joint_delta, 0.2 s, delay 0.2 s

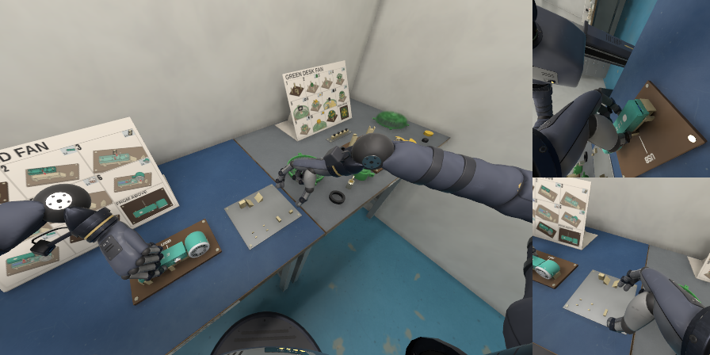R joints 82 59 -81 124 86 -48 42, 440 -81 122, -23 40 -89, 84 54 2, 62, tips 15 8 124, 24 85 125, 6 85 125, -10 40 66, -21 39 59. L joints 39 87 -51 128 126 -74 -128, 300 250 49, 27 -39 -88, 86 52 3, 16, tips 15 -25 124, 16 -68 125, 7 -45 63, -10 -43 56, -22 -42 51. Torso joints 590. Base. Camera 129 -4 504, 70 -3 -71, -4 -100 0

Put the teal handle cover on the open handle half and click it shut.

R501497500497502498500499t500500500i500500500m500500500r500501499l500500500 L493491492494486504497485t503473491i503526491m500500500r500500500l501500500 T499 B500500500
